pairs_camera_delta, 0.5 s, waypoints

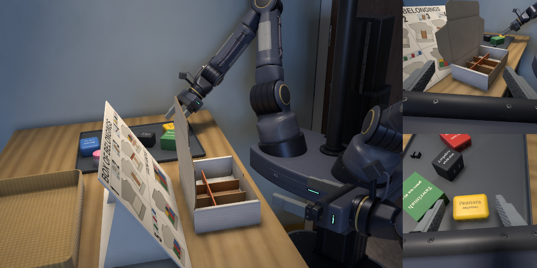R -107 -52 1447, -66 75 -3, -43 -34 84, 80. L 186 111 761, -69 -20 70, 72 -19 66, 110. Base. Camera 586, -4 -92 -40

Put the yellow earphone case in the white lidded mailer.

R: position x=-5 y=+12 z=+2 rotation rx=+0.1 ry=+0.0 rz=+0.0 | L: position x=+0 y=+0 z=+0 rotation rx=-0.1 ry=+0.0 rz=+0.0 | base forward=+0 left=+0 turn_left=+0.0
